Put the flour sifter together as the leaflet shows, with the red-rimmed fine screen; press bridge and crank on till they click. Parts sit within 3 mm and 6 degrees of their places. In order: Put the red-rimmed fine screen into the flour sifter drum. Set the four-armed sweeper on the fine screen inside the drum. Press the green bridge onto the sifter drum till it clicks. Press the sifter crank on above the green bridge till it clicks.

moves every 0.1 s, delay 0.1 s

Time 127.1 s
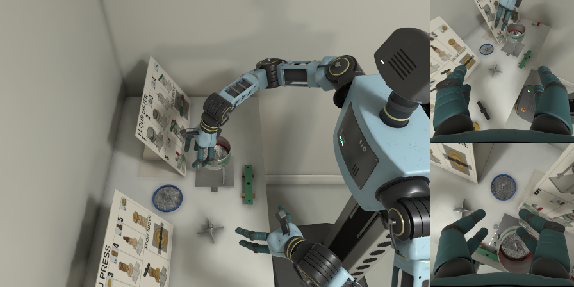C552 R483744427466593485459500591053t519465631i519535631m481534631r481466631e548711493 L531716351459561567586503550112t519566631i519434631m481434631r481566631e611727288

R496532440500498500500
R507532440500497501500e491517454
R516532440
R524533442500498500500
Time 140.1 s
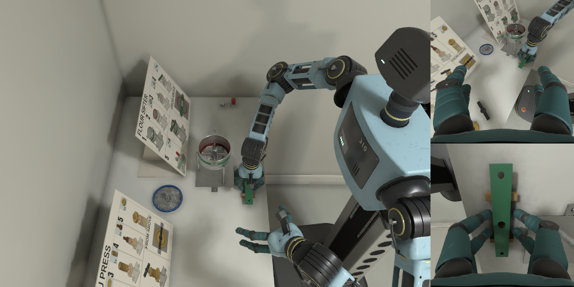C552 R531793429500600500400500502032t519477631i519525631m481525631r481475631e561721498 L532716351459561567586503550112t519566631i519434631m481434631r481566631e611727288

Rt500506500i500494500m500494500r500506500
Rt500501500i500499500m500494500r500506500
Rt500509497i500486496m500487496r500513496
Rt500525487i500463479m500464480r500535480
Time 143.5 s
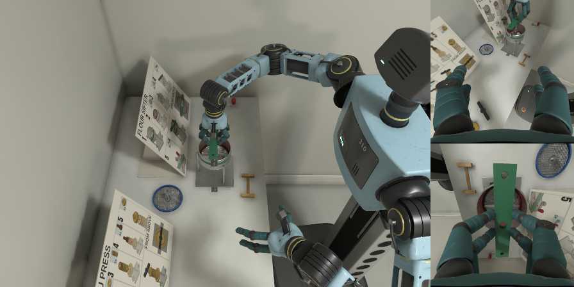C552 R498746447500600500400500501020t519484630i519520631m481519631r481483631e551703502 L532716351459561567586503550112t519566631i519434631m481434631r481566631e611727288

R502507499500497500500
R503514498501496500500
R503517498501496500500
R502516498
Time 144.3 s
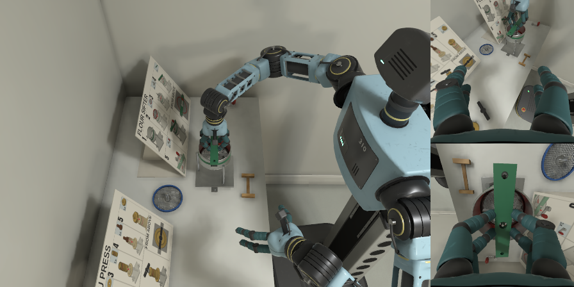C552 R499754446500600501400500497020t519484630i519520631m481519631r481483631e552705501 L532716351459561567586503550112t519566631i519434631m481434631r481566631e611727288

R501509500
hold
hold
hold
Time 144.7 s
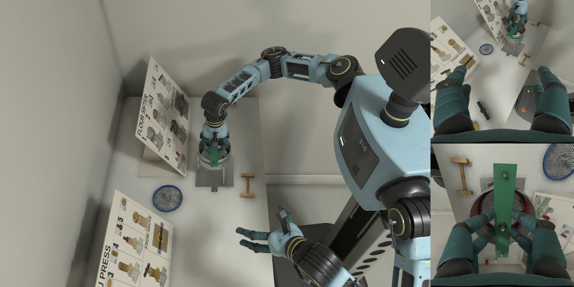C552 R498757446499600501400499497020t519484630i519520631m481519631r481482631e552706501 L532716351459561567586503550112t519566631i519434631m481434631r481566631e611727288

R501503500
R501505500
R501508500
R501511500
R501512500t500537476
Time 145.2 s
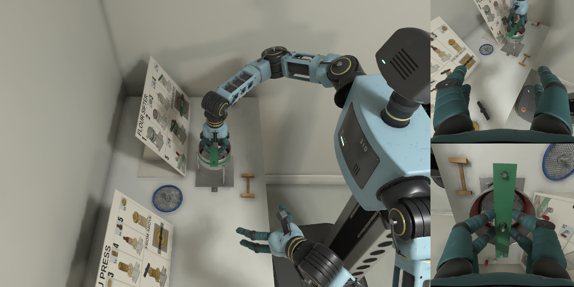C552 R498757446499600501400499497020t519484630i519520631m481519631r481482631e552706501 L532716351458561567586503550112t519566631i519434631m481434631r481566631e611727288

R501513500t500538473i500447452m500449452r500551453
hold
R501513501
hold
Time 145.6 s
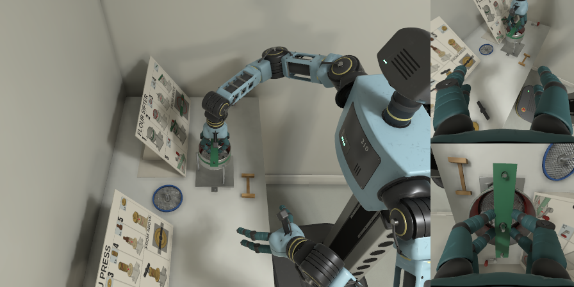C552 R499757446498600501400498497020t519484630i519520631m481519631r481482631e552706501 L532716351458561567586503550112t519566631i519434631m481434631r481566631e611727288

hold
R501508500
R501504500
R501500500
R501497500
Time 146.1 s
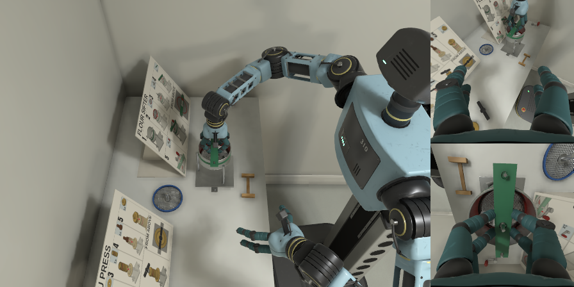C552 R499757447499600501400499497020t519484630i519520631m481519631r481482631e552706501 L532716351459561567586503550112t519566631i519434631m481434631r481566631e611727288

R501496500
hold
hold
hold
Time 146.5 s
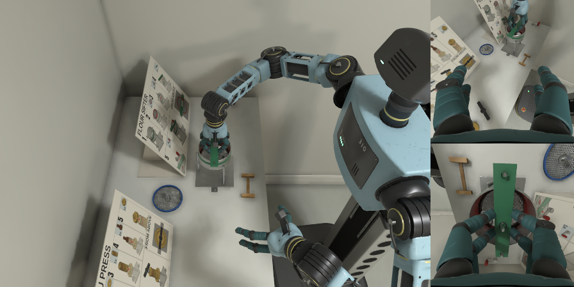C552 R499757447499600501400499497020t519484630i519520631m481519631r481482631e552706501 L531716351459561567586503550112t519566631i519434631m481434631r481566631e611727288

Rt500522490i500466482m500467482r500533482
Rt500499500i500499500m500499500r500499500
Rt500498500i500502500m500502500r500498500
Rt500496500i500504500m500504500r500496500
Ri500504499m500504499r500497499
hold
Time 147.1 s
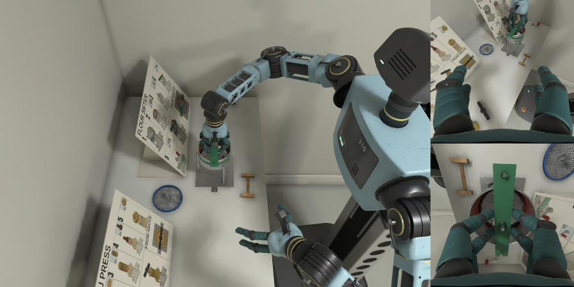C552 R498757447499600501400500497026t519480630i519523632m481521632r481479631e552706501 L531716351459561567586503550112t519566631i519434631m481434631r481566631e611727288

Rt500498500i500501500m500502500r500498500
Rt500497500r500498500
hold
Rt500498501
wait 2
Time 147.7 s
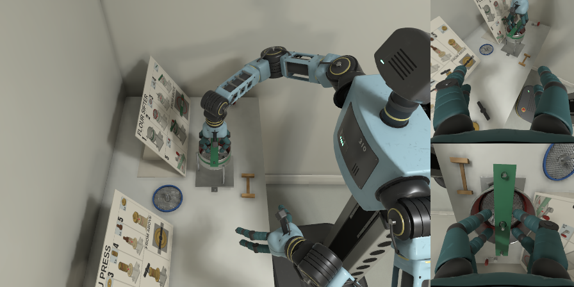C552 R499756446500600501400500497033t519475631i519525631m481525631r481475631e552706501 L532716351459561567586503550112t519566631i519434631m481434631r481566631e611727288

R501487500500501501500t500495500i500505500m500505500r500495500
R501474501500503502500
R502462506501508505500
R504459513502513508500
R507466525503517511500
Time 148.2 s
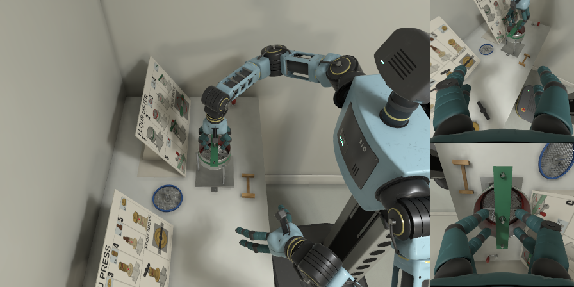C552 R498750447497600501400497500042t519471631i519529631m481529631r481471631e552704502 L531716351459561567586503550112t519566631i519434631m481434631r481566631e611727288

R508477535503519512500
R510492544502520512500
R510503548501520512500
R510513550500520512500
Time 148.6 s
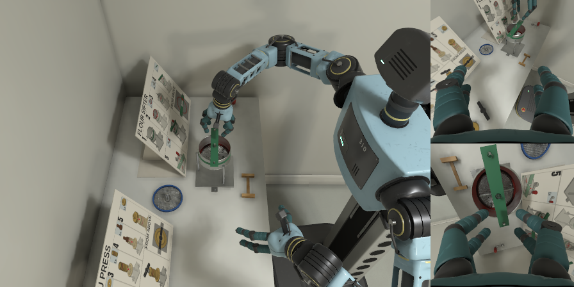C552 R500741455487599505402486517043t519470631i519530631m481530631r481471631e559698510 L532716351459561568586503550112t519566631i519434631m481434631r481566631e611727288

R510518550499521511500
R510521550498521510500
R511523550497522508500
R511524552496522507500
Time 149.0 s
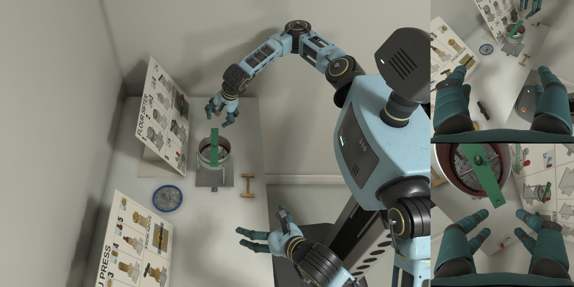C552 R503746473474596509414473542043t519470631i519530631m481530631r481471631e573691520 L532716351459561567586503550112t519566631i519434631m481434631r481566631e611727288

R511524553495522505500
R510524554494522503500
R510524553493522502500
R510524553493522500500
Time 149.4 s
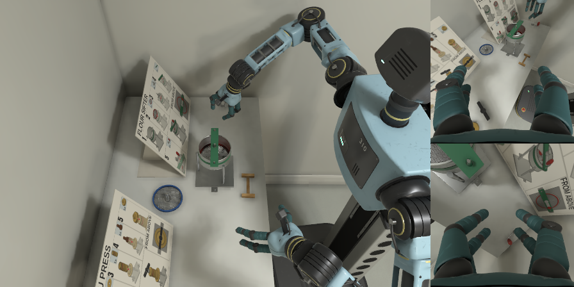C552 R505755491471595511429471564043t519470631i519530631m481530631r481471631e584682524 L532716351459561567586503550112t519566631i519434631m481434631r481566631e611727288

R510523552492522498500
R509522551492522495500
R509522550492522494500
R508522548492521492500
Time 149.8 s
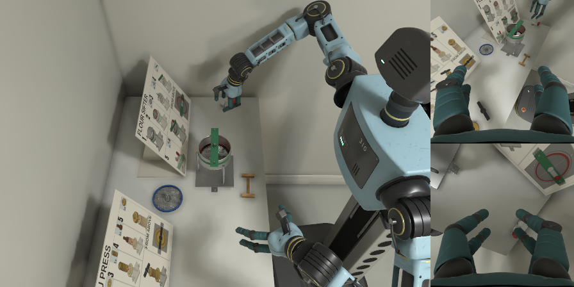C552 R508762506474596509444477580043t519470631i519530631m481530631r481471631e588677524 L532716351459561567586503550112t519566631i519434631m481434631r481566631e611727288

R508522547492520491500
R508523545493520490500
R507524543494520490500
R507524538495519490500
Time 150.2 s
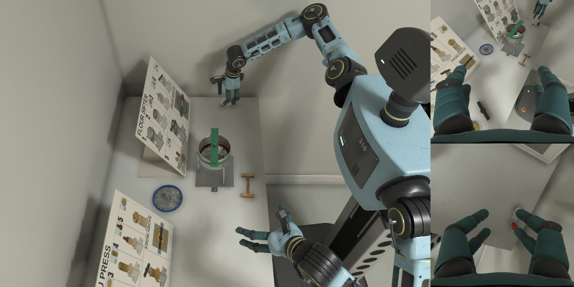C552 R510771524487599504466492594043t519470631i519530631m481530631r481471631e586681524 L532716351459561567586503550112t519566631i519434631m481434631r481566631e611727288

R506524533496516490500
R505523522497511493500
R503520513499507496500
R502513505
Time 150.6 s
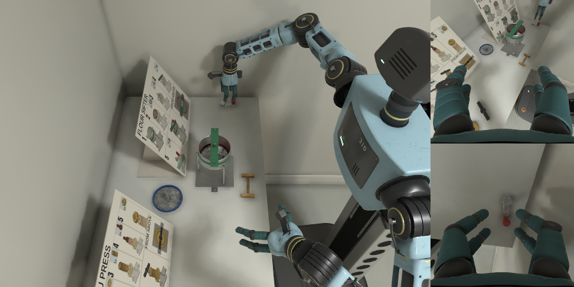C552 R512779536499600500484500599043t519470631i519530631m481530631r481471631e580689522 L531716351459561567586503550112t519566631i519434631m481434631r481566631e611727288

hold
R501502500
hold
hold
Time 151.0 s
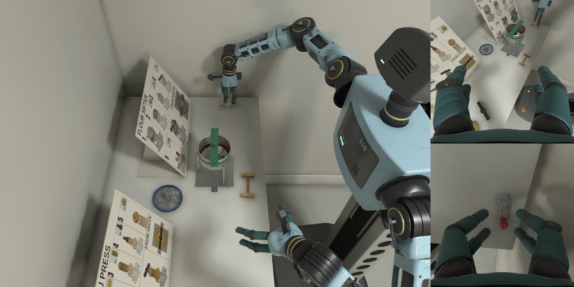C552 R513782537500600499487501599043t519470631i519530631m481530631r481471631e579692521 L532716351459561567586503550112t519566631i519434631m481434631r481566631e611727288

hold
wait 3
R501498498
hold
hold
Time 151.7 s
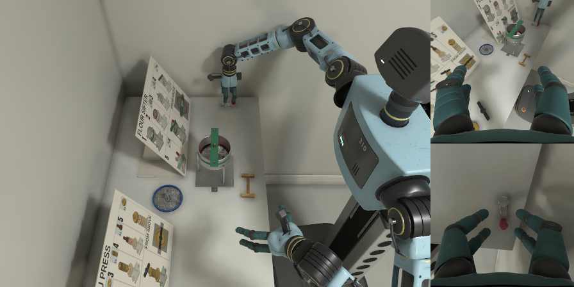C552 R513783537500600500487500599043t519470631i519530631m481530631r481471631e579692521 L532716351459561567586503550112t519566631i519434631m481434631r481566631e611727288

hold
R501508501
R501517502500501500500
R501523502
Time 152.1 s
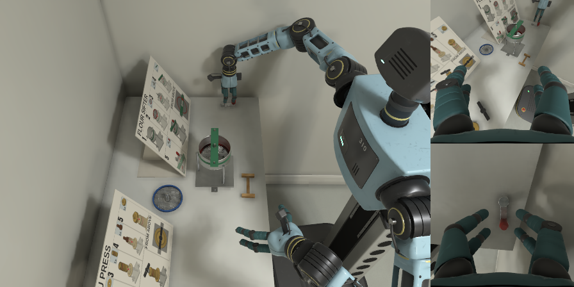C552 R513784537500600500487500599043t519470631i519530631m481530631r481471631e579692521 L532716351459561567586503550112t519566631i519434631m481434631r481566631e611727288

R501524501
R502523500
R502521499
R501514499
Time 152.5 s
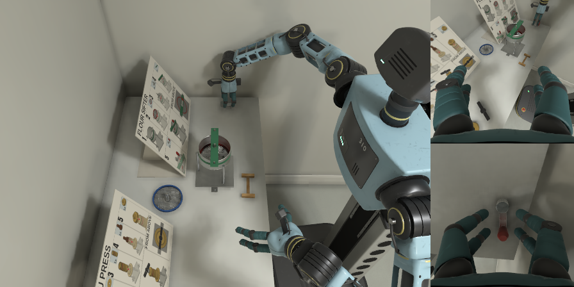C552 R513792538500600499488501599043t519470631i519530631m481530631r481471631e576697519 L531716351459561567586503550112t519566631i519434631m481434631r481566631e611727288

hold
hold
hold
hold
Rt499512500i500488500m500488500r500511500
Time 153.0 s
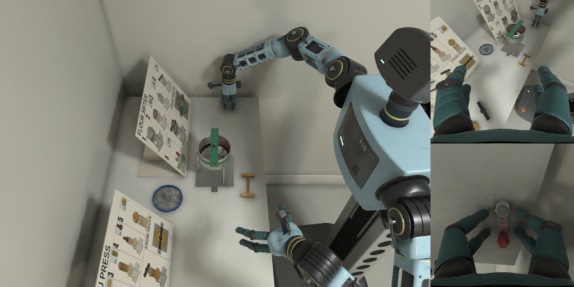C552 R513795537500600500488500599043t519470631i519530631m481530631r481471631e575699518 L532716351459561567586503550112t519566631i519434631m481434631r481566631e611727288

hold
Rt500512500i500487500m500488500r500512500
Rt500505499i500492498m500492498r500508499
Rt500518493i500473488m500473488r500526489
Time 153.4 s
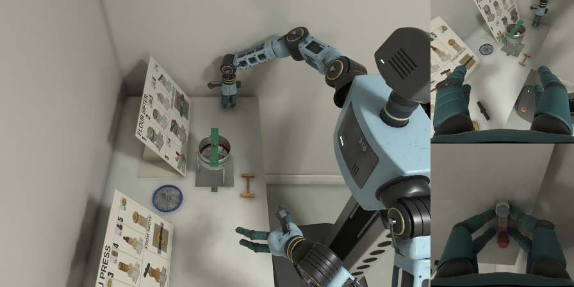C552 R513795537500600500488500599021t518482631i519519631m481519631r481480631e575699518 L532716351459561567586503550112t519566631i519434631m481434631r481566631e611727288

Rt500505498i500492497m500492497r500507498
Rt500510496i500485494m500486495r500513495
Rt500515494i500478490m500480491r500520491
hold
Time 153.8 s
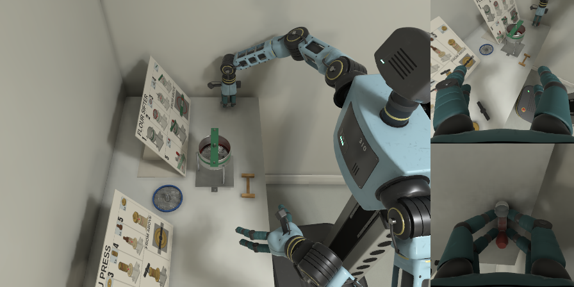C552 R513795537500600500488500599013t518485630i519515630m481513630r481486630e575699518 L532716351459561567586503550112t519566631i519434631m481434631r481566631e611727288

Rt500514494i500479490m500481491r500519491
Rt501512495i500481491m500483492r500517492
Rt501510496i500483493m500485493r500515493
Rt501509497i500485494m500487495r500513495
R501495500
R501490500i500486494m500488495r500512495
R501481499t500508497r500511495
R501474499i500488495m500490496r500510496
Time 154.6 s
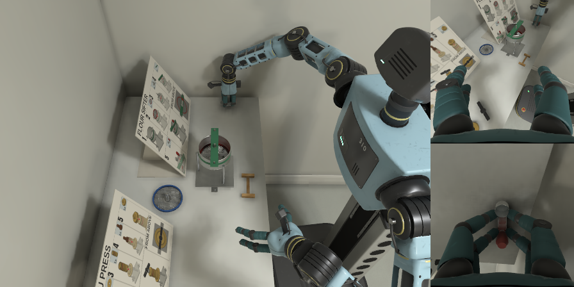C552 R512794538500600500488500599012t518486630i519514630m481513630r481486630e575699519 L531716351459561567586503550112t519566631i519434631m481434631r481566631e611727288

R502469499t500507497
R502469499r500509496
R501478499m500491496
R501488499t501508497i500487495m500489495r500511495
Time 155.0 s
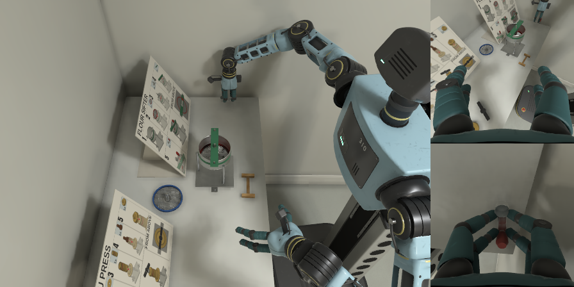C552 R513786537500600500488500599013t518485630i519514630m481513630r481486630e578693521 L532716351459561567586503550112t519566631i519434631m481434631r481566631e611727288

Rt501510496i500485494m500487494r500513494
Rt501511496i500484493m500485494r500514494
Ri500483493r500515494
hold
R500493494501498502500
